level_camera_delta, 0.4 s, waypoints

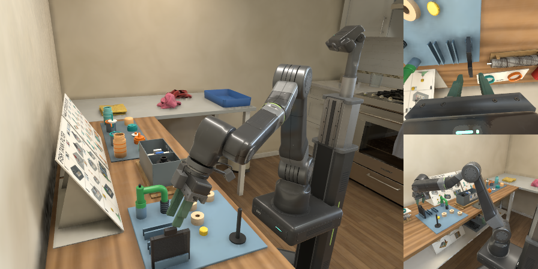R -55 424 586, -41 90 -18, 40 0 -92, 36. Base. Camera 573, 1 34 94, 100 -3 0

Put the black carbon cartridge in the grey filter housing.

R492539498500502500500 B500500500
